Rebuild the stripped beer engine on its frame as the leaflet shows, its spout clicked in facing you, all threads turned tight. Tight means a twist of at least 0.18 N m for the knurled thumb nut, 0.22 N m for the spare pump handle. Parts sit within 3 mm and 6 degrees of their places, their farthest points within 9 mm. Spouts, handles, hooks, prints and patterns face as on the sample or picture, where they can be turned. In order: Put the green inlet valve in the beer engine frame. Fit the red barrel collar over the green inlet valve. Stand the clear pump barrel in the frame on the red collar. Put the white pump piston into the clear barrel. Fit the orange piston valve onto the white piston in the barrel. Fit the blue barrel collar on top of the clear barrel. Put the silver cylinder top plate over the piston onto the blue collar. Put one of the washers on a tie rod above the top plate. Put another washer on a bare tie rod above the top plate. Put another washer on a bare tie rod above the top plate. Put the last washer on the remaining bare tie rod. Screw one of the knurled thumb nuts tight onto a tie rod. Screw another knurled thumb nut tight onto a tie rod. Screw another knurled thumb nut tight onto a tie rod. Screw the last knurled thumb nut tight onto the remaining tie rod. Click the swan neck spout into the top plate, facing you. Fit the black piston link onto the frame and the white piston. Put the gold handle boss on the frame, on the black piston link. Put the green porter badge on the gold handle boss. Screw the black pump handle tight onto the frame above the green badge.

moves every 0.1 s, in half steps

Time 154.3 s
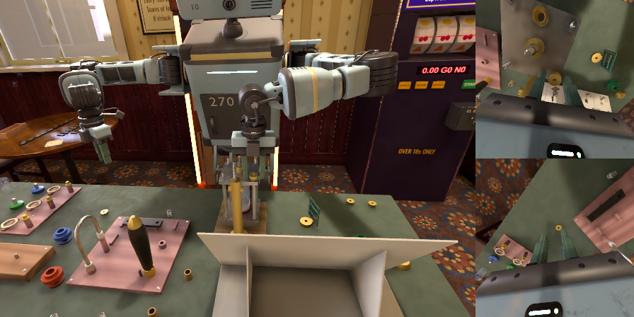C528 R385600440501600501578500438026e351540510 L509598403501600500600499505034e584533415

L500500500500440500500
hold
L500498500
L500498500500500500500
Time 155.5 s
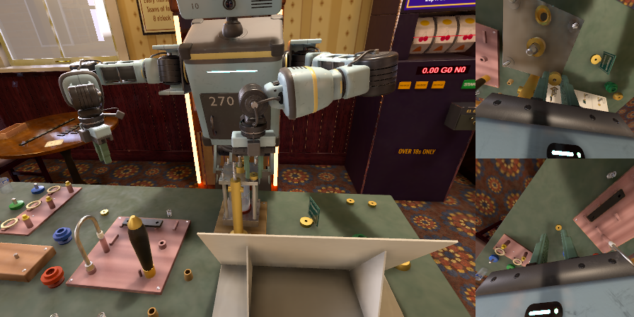C528 R385600440501600501578500438026e351540509 L509598403501600500599499489023e584533415

L500500500500602500500
L500500500500602500500
L500500500500604500500e500498500
L500500500500604500500
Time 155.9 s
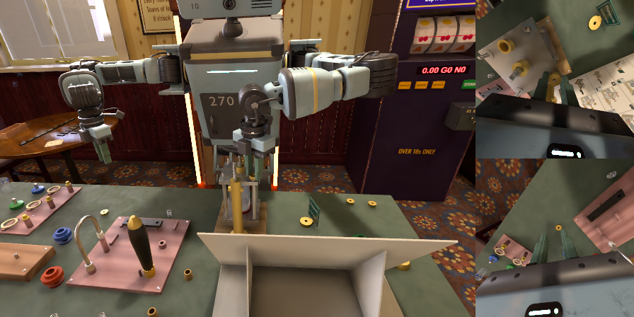C528 R385600440501600501578500438026e351540509 L509598403501600500563500423023e584534415

L500500500500604500500
L500500500500604500500
L499500502500604500500e498498499
L499500502500604500500
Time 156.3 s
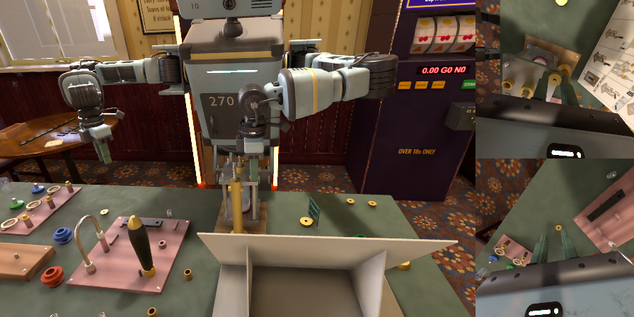C528 R385600440501600501578500438026e351540509 L509598403502600501490501401023e584535415

L499500502500604500500
L499500502500604500500
L499498502500604500500e500498500
L499498502499604502500
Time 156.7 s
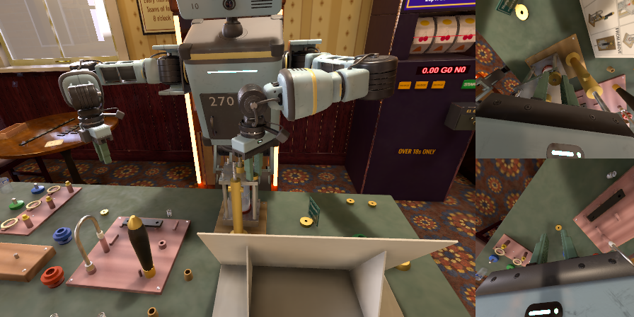C528 R385600440501600501578500438026e351540509 L509598403502600500422502437023e584535415

L499498502499604502500
L499498502500602500500e500498500
L499498502500604500500
L501498503500604500500
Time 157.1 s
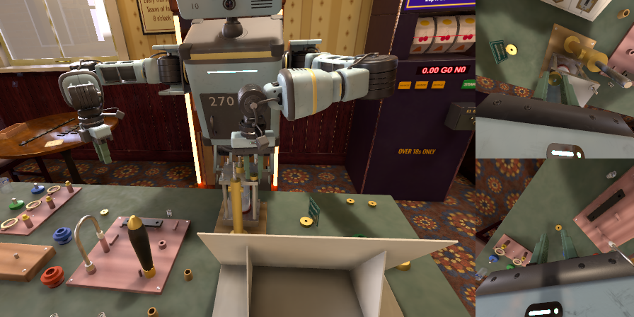C528 R385600440501600501578500438026e351540509 L509598403502600500401502510023e584535415

L501498503500604500500e502500501
L501498503500604500500
L501498503500604500500
L501498503500602500500e502498501
